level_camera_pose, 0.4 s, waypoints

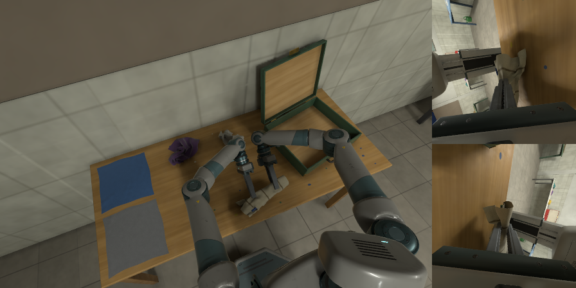R 256 1093 441, 29 56 -78, 20 -83 -52, 16. L 141 1093 396, 30 55 -78, -20 83 52, 2. Base. Camera 1168, -3 84 54, 100 4 0
R564773360529556422520417448016 L535773349530555422480583552002 B500500500

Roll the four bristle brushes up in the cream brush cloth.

R564774361529556423521417447015 L535774350530557423480582553005
